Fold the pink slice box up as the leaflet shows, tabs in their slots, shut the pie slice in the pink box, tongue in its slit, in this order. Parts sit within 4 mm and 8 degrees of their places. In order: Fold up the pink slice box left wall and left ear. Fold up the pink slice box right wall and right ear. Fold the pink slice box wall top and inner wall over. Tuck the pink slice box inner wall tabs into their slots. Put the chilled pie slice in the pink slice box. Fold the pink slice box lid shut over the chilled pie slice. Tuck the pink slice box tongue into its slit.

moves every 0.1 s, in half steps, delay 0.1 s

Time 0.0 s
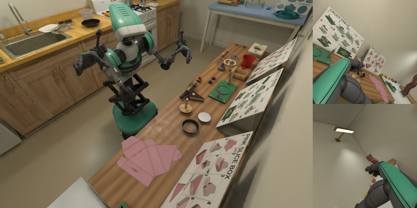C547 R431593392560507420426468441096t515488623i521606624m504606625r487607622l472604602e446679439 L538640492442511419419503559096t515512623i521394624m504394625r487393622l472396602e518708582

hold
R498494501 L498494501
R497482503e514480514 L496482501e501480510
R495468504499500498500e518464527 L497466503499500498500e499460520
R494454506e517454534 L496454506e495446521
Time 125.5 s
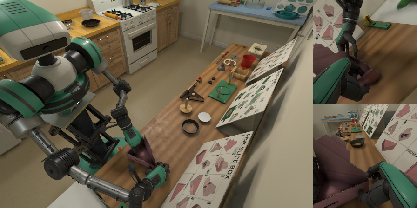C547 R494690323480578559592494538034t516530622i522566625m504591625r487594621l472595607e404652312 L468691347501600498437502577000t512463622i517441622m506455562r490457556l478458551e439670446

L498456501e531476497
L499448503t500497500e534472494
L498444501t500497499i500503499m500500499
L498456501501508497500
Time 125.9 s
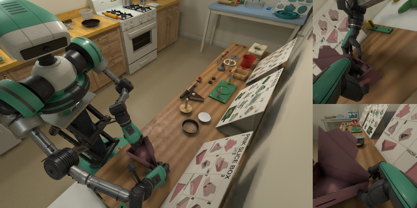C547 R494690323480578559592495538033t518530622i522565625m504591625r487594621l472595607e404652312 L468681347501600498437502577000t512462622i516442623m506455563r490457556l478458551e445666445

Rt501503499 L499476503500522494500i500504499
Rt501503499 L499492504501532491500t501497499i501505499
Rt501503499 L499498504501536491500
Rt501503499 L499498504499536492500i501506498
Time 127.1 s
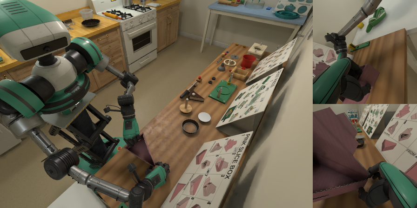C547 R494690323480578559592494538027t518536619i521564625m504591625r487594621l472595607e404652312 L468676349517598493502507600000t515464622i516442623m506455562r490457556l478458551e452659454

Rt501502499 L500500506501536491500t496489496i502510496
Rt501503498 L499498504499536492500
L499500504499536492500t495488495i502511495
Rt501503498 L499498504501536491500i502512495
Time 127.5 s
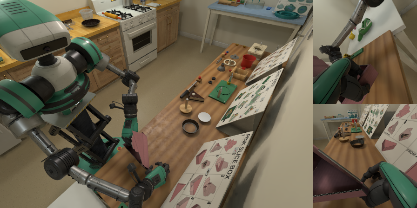C547 R494690323480578559592494538024t519539618i521564625m504591625r487594621l472595607e404652312 L468675349521597487528507596000t511461622i517444622m506455562r490457556l478458551e454657455

L501498504501536491500t501490496
L499498504501536491500t504490496m500500501
L499500504501536491500t505490496i501506498
L499498504501536491500t506490496i501505498
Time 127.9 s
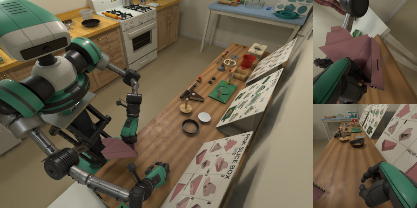C547 R494690323480578559592494538021t520541616i521564625m504591625r487594621l472595607e404652312 L468675350523595482553503585000t506460620i517447621m506455562r490457556l478458551e456654455

L501498504501536491500t507490497
L501498504502528493500t507490497i500505498
Lt507490497i500505499
Lt507491497i500505499
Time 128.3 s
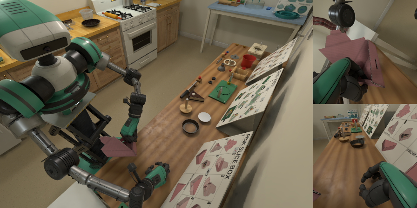C547 R494690323480578559592494538021t520541616i521564625m504591625r487594621l472595607e404652312 L468674351524594477571499570000t509460621i517446622m506455563r490457556l478458551e458652453

Lt508491497
hold
hold
Lt506491497i501507497
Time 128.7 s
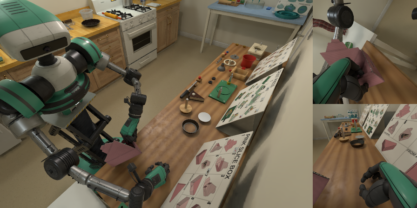C547 R494690323480578559592494538021t520541616i521564625m504591625r487594621l472595607e404652312 L468675351524594477571499571000t512460621i516444623m506455563r490457556l478458551e458652453

hold
hold
Lt505492498
hold
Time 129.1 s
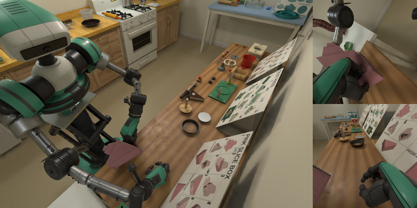C547 R494690323480578559592494538021t520541616i521564625m504591625r487594621l472595607e404652312 L468675351524594477571499571000t513460621i516443623m506455563r490457556l478458551e458652453

Li501508496
Lt504492497
hold
Lt503492497
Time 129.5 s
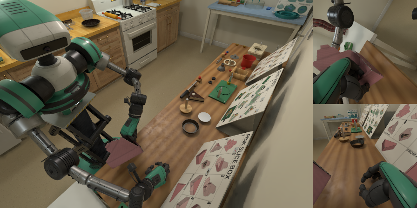C547 R494690323480578559592494538021t520541616i521564625m504591625r487594621l472595607e404652312 L468675351524594477571499571000t514460622i516444622m506455563r490457556l478458551e458652453

R508486493497494499500t495472508i500516500m500489500r500486500l500490502 Li501508497
R525460480492486496500t495469508i500522500m500494500r500492500l500496501
R536442470487482494500t496470505i500521500m501500500r500498500 Lt502492497i501509497
R524442466487490494500m500504500l501501500
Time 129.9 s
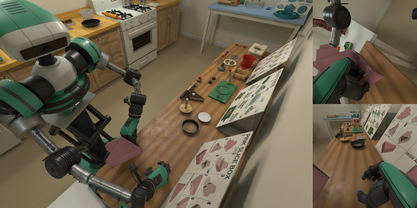C547 R497684320478581555589494544052t516516624i521581625m504584625r487585621l472589609e413640313 L468675351524594477571499571000t513460622i516444622m506455563r490457556l478458551e458652453

R507446461487500494500l501499501
R498450458489506493500 L497502499499488503500
R495452457490508495500l499501500 L497504497496472506500
R484458461492508494500 L497506497496464506500t502492496
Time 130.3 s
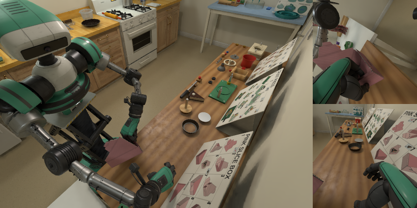C547 R499673312482586548589494545068t515505624i521588625m504588625r487588621l473589609e412637309 L468675350524595478566501575000t513460622i516444623m506455563r490457556l478458551e457654454

R470460464494506494500 L499504496496464506500
R461464463495506493500 L499506496496464506500
R462466465497504492500 L499506496496464506500
R475478477499502496500 L499506496496464506500t503491497
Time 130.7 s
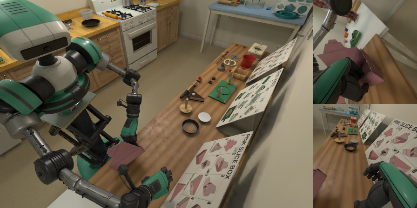C547 R493665303489589544591492541068t515505624i521588625m504588625r487588621l472590609e403642302 L468677350525595482543505590000t512460621i517444622m506455563r490457556l478458551e454657457

L499504496494464506500i501509496
L499506498494464506500
L501506497496464506500t504491497
L501506496496464506500t504491498
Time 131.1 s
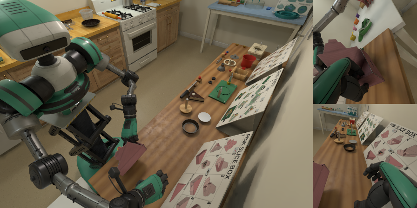C547 R491663301490589544591491540068t515505624i521588625m504588625r487588621l472590609e402642302 L468678349525596486517510598000t512461621i517445622m506455563r490457556l478458551e451661457

L499506496496464506500
L499506496496464506500
L499506496496464506500
L499506496496464506500i501508497
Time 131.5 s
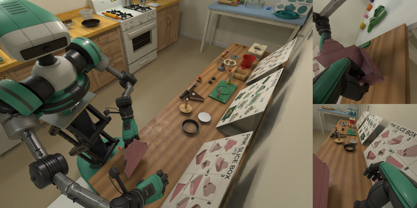C547 R491663301490589544591491540068t515505624i521588625m504588625r487588621l472590609e402642302 L468680349524597490490513599000t512461622i517445622m506455563r490457556l478458551e447665456

L499506496498464505500
L499506498498464505500
L499506496496464506500
L499506496496464506500t504491496
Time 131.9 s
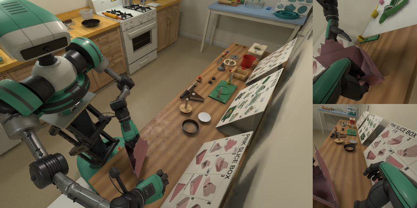C547 R491663301489589544591491540068t515505624i521588625m504588625r487588621l472590609e402642302 L468681348521597493463514592000t512460622i517444622m506455563r490457556l478458551e442669452

L501506497496464506500
L501506497496466506500
L499506496498466505500
L499512498499478503500e491504486
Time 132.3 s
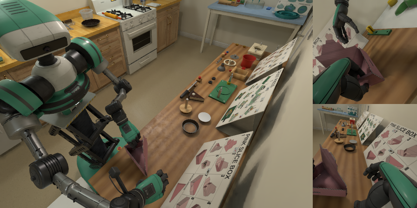C547 R491663301489589544591491540068t515505624i521588625m504588625r487588621l472590609e402642302 L468683348518598496440514578000t512460621i517444622m506455563r490457556l478458551e438671446

L499520498
L501526502
L499524503500500500500
L500514500
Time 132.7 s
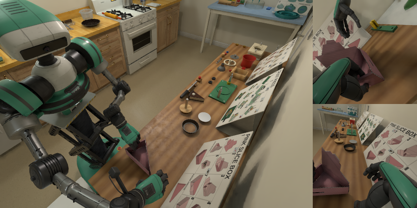C547 R491663301489589544591491540068t515505624i521588625m504588625r487588621l472590609e402642302 L468688348518598497434514574000t512460621i517444622m506455563r490457556l478458551e437672447

L500504500
L500500500
hold
hold
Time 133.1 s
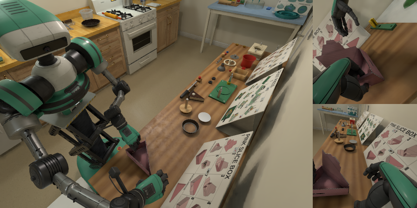C547 R491663301490589544591491540068t515505624i521588625m504588625r487588621l472590609e402642302 L468689348518598497434514574000t512460621i517444622m506455563r490457556l478458551e437672448

L499500498498490501500
L499502498498480501500t504491497
L499502498496476501500
L501502497497478503500
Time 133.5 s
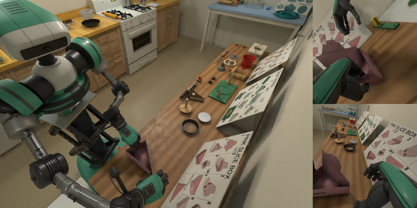C547 R491663301489589544591491540068t515505624i521588625m504588625r487588621l472590609e402642302 L468689347517598497428515568000t512460621i517444622m506455563r490457556l478458551e434673445

L502504499499486503500
L500506500500494500500t504491497
L500508500i501509496
L500506500
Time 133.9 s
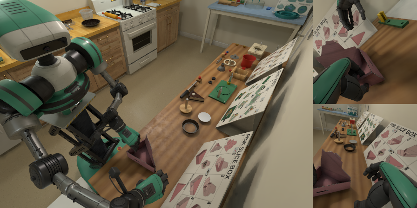C547 R491663301489589544591491540068t515505624i521588625m504588625r487588621l472590609e402642302 L468691347516599498422514561000t512461621i517444622m506455563r490457556l478458551e433674444

hold
hold
L500500500
hold
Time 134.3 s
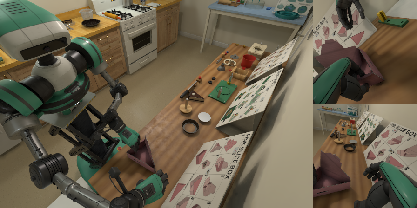C547 R491663301490589544591491540068t515505624i521588625m504588625r487588621l472590609e402642302 L468691347517599498422515561000t512461621i517445622m506455563r490457556l478458551e433674444

Lt503492497i501507496
Lt504504500i500498499m500500502r500501502l500501501
Lt505515502i499487501m500499504r500502506l501502505
Lt505519503i498483503m500501504r500501504l500501503
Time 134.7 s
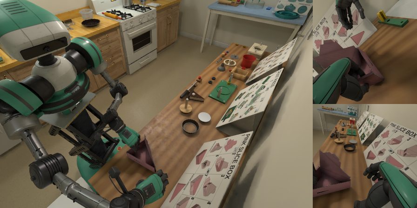C547 R491663301489589544591491540068t515505624i521588625m504588625r487588621l472590609e402642302 L468691347517599498422515561000t514463622i517443621m506455564r490458557l478459552e433674444

Lt501517502i498484503m500502508r500503504l501502503
Lt498509501i499491502m500501507r500502504l501502503
Li500496501m500500507
hold
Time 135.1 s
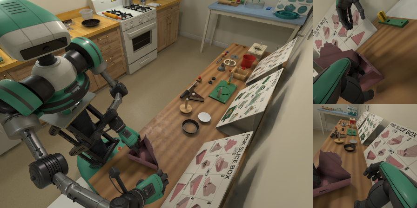C547 R491663301490589544591491540068t515505624i521588625m504588625r487588621l472590609e402642302 L468691347517599498422515561026t516482624i515425625m507457571r490461563l479462557e433674444

Lm499500505r500500502l500500501
Lm499499505
Ll500499501
L503502501r500499501
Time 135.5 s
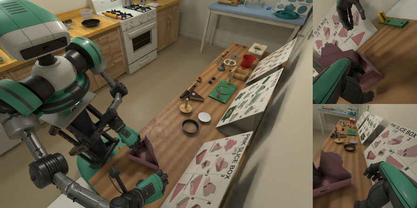C547 R491663301490589544591491540068t515505624i521588625m504588625r487588621l472590609e402642302 L468690347517598497422515561027t515482624i515424625m506457574r490461565l479462558e433674444

L503496501l500499501
L502488499l500500501
L500476500
L498466501m500500498
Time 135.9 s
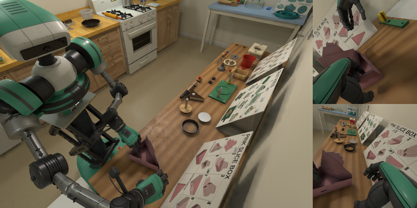C547 R491664301489589544591491540068t515505624i521588625m504588625r487588621l472590609e402642302 L468689347517599498422515561028t515482624i515423625m506456577r490460566l479461559e434674443

L497460503
L497460503
L497464503m500500499
L498476501
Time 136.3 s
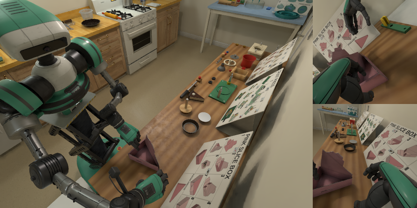C547 R491663301490589544591491540068t515505624i521588625m504588625r487588621l472590609e402642302 L468681348517599498422515561028t515482624i515424625m506456575r490460566l479461560e435672441

Le508494499
hold
hold
R486490503488496491500e474512486 L501498502501514497500t500497500i500503500
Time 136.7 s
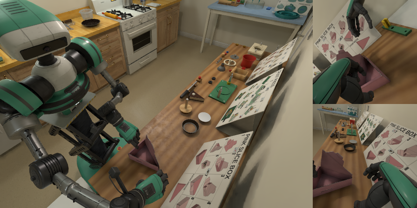C547 R491663301490589544591491540068t515505624i521588625m504588625r487588621l472590609e402642302 L468679348517599498422515561028t515482624i515424625m506456575r490460566l479461560e436671440

R472480504475494483500 L501494502504530494500t500492500i500508500
R464478506470492481500 L501492502504538492500t500488500i500512500
R464478506471492483500 L499492503504538494500t500489500i500512500
R464478506471490483500 L501494504504536494500t500489500i501512500
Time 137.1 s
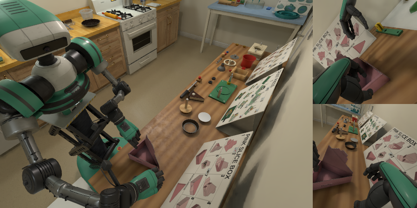C547 R486660301499596527588488546068t515505624i521588625m504588625r487588621l472590609e391647297 L468678348520598496437516576014t515473624i515433626m506456574r490460566l479461560e440670446

R467478508471490483500 L501494502504536494500t500497499i500505499
R467478508470490481500 L501494502504536494500t501486496i502515495m500500498r500500498l500500498
R464478506470490481500 L501494504504538494500t500498500i500502500m501500500r499500500l501500500
R465480508471492483500 L501492504504538494500l500500501
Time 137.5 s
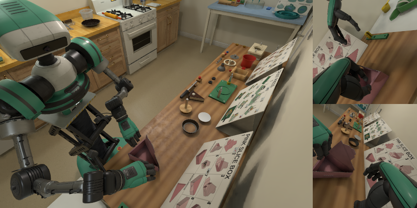C547 R479655302511599504583488555068t515505624i521588625m504588625r487588621l472590609e381649293 L468676348523597494461515591000t516461622i517447623m506456574r490460565l479461559e444667451

R467480514472492482500 L501492502504536494500t500501501i500498501m500500501r500500501l500500501
R470480517472490482500 L501494502504536494500t501486495i502514494m500500498r500500498l500499498
R471480519471490483500 L501494502504536494500t500498499i500502499m499500500r501500500l501500500
R472482523471492483500 L503496503504536494500t500493498i501506498m500500498r500500498l501500499
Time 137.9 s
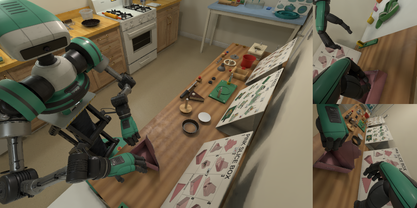C547 R473651304525595484577490562068t515505624i521588625m504588625r487588621l472590609e371649291 L469675348525596490488513598000t516459623i517448623m506456573r490460565l479461558e448663454

R470482523470492481500 L503498503504536494500t501487495i502512495m500500497r500500497l500500497
R469482522470490481500 L503500503504538494500t501488495i502512495l501500497
R471482521471490483500 L504502501504538494500t500504502i499494502m500500502r500500502l500500502
R471482521471492483500 L504504501505536496500t500505502i499494502r500500502l500500502
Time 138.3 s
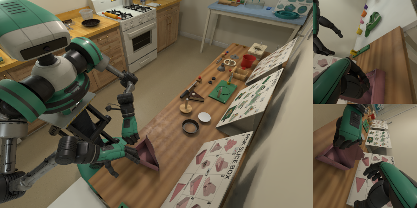C547 R467647308540585465572495569068t515505624i521588625m504588625r487588621l472590609e362649289 L469674349527595486516510598000t515459622i517449624m506456571r490460562l479461556e452659455

R473484520473492484500 L505504502505536496500r500500502l500500502
R483490512483494489500 L505504502504536494500m500500501r500500501l500500501
L506502500504536494500
L506504500504536494500r500500501l500500501
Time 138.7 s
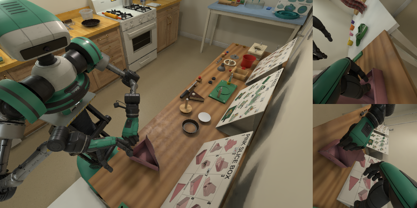C547 R463643311549574454568499573068t515505624i521588625m504588625r487588621l472590609e357647288 L470675349526595482542506590000t515463624i516443625m506456574r490460565l479461559e455656454

L506504500504538494500
R500500500 L504504501504538494500
L504502501504534494500
L503500501503520497500
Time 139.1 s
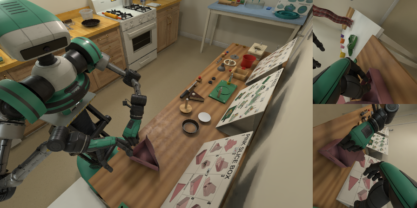C547 R463644311549574455568499573068t515505624i521588625m504588625r487588621l472590609e357647288 L471676348524594477566501575000t515463624i516443625m506456574r490460566l479461560e457653451

hold
hold
L500498500500500500500
L500502500
L498514501
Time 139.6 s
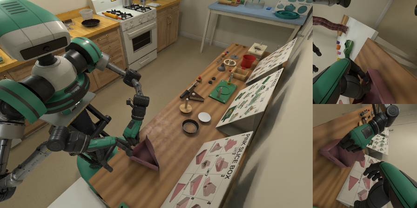C547 R463644311549574455568499573068t515505624i521588625m504588625r487588621l472590609e357647288 L472676348524594477570500571000t515463624i516443625m506456574r490460566l479461560e457652451

L498526501
L498526501
L498522501
L500518500
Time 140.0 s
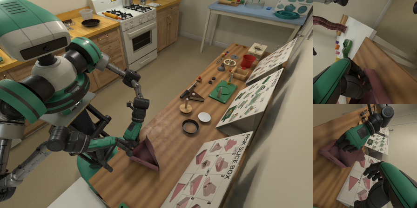C547 R463644311549574455568499573068t515505624i521588625m504588625r487588621l472590609e357647288 L471680348524594477570500571000t514463624i516443625m506456574r490460566l479461560e456654451

L501522502
L502528499
L504532499
L504532499503500501500t504500500
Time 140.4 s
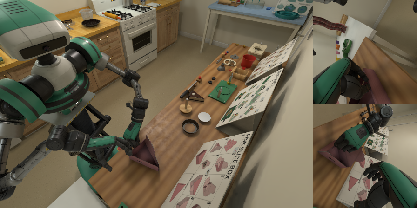C547 R462643312549574455568499573068t515505624i521588625m504588625r487588621l472590609e357647288 L471681349525594476570500571000t512463624i516443625m506456574r490460566l479461560e456654452

Lt505500501
Lt506500501
Lt507500501
Li500499501
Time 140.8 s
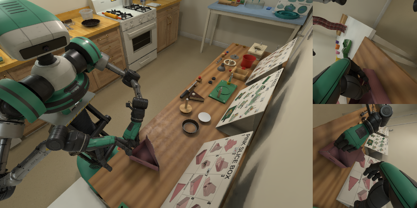C547 R462643312549574455568499573068t515505624i521588625m504588625r487588621l472590609e357647288 L471681349526594476570499572000t511463624i516443625m506456574r490460566l479461560e456654452

L505528496t508500501
L505520496t509500501
L506508498t509500501
L504500499t510500500i499497500
L502490499t509500500
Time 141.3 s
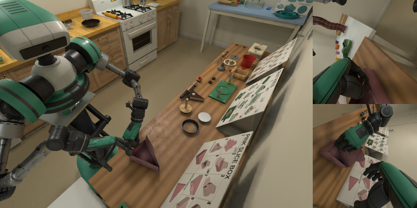C547 R463644311549574455568499573068t515505624i521588625m504588625r487588621l472590609e357648288 L471680349525594477570499571000t514463625i516444626m506456574r490460566l479461560e456654451

L501478502
L496462506t497500500i500499500
L483442523494504496500t494500500i500501500
R504498505 L472426542488508490500
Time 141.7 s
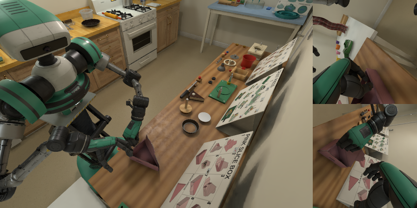C547 R463643311549574455568499573068t515505624i521588625m504588625r487588621l472590609e357647288 L471675350525594477570499571000t519463625i516442626m506456574r490460566l479461560e458652453

R528490530 L474430563483508489500t497500500
R555480559 L480442581483508489500
R569476575498498501500 L488450591486508490500
R571482579498496501500 L497456592486508490500
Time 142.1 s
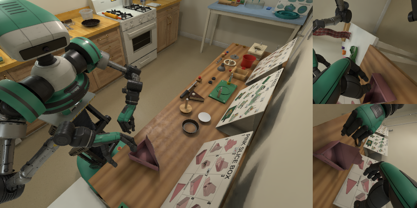C547 R470641319549575455568499573068t515505624i521588625m504588625r487588621l472590609e373649291 L466660363531588464574501567000t515463625i516443626m506456574r490460566l479461560e456652470

R570490577 L521470588485510488500
R569496575501498497500 L543484584485510488500
R569498575501498497500 L556490584486508490500
R570500577500496500500 L561490587483508489500
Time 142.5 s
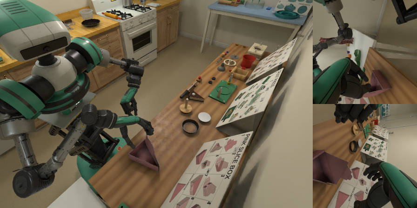C547 R486639336550575455567500574068t515505624i521588625m504588625r487588621l472590609e394649300 L471654382536580452579501562000t515463625i516443626m506456574r490460566l479461560e449649489

R572500576 L563490586483508489500
R570502577501498497500 L562492584485508488500
R561508580501496497500 L560492585485508488500
R552516586 L560492585485508488500
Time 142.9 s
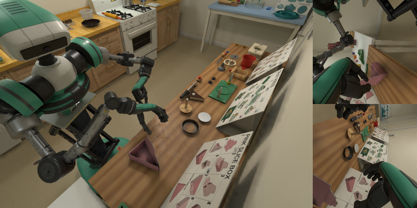C547 R501639352550575456566500575068t515505624i521588625m504588625r487588621l472590609e408646312 L484651400539570441582502557000t515463625i516443626m506456574r490460566l479461560e441646502

R545522590e542490553 L562492584485508488500
R543524591501498497500e540482547 L562492584487508488500
R543524591e538484552 L560492585487508488500
R538522584502496499500 L560492585485508488500
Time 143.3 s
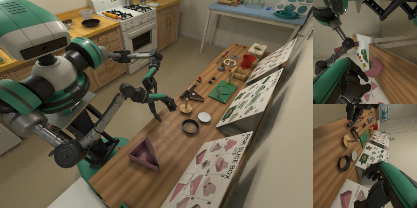C547 R511644372551574457565500576068t515505624i521588625m504588625r487588621l472590609e418643324 L497648417541559431586500551000t515463625i516443626m506456574r490460566l479461560e437645507

R523514553 L562492584485508488500
R509506518 L557492577486508490500
L534494547491504493500
hold
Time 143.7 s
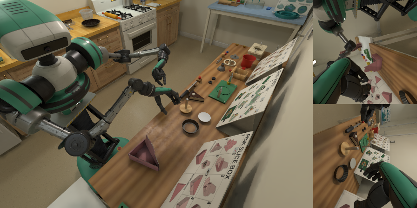C547 R515646381551575458564500577068t515505624i521588625m504588625r487588621l472590609e420642329 L509646434541547422589499546000t515463625i516443626m506456574r490460566l479461560e438645505

hold
hold
hold
Rt500498501i499502501m500495499r500499500
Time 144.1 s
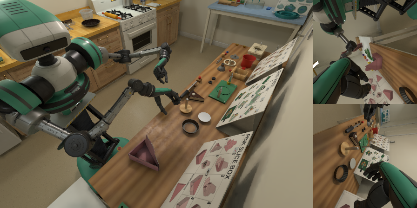C547 R515646381552575458563499577068t515505624i521588625m504588625r487588621l472590609e420642329 L509646435542547422589498546000t515463625i516443626m506456574r490460566l479461560e438645505

Rt500493501i497508501m500478491r501484496l501493502
Rt500487500i495512500m501464473r501464481l505467498
Rt500486498i495513498m502465460r502457458l508449477 L500500500
Rm503480462r502473455l505461455
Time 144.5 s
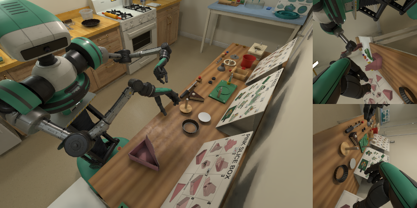C547 R515646381552575458563499577069t515494625i517600626m504556605r488559608l476565610e420642329 L509646435542547422589498546000t515463625i516443626m506456574r490460566l479461560e438645505

Rm501493482r501490471l502485458
Rm500498493r501498490
Rm500500496r500500497l500502491
Rr500500498
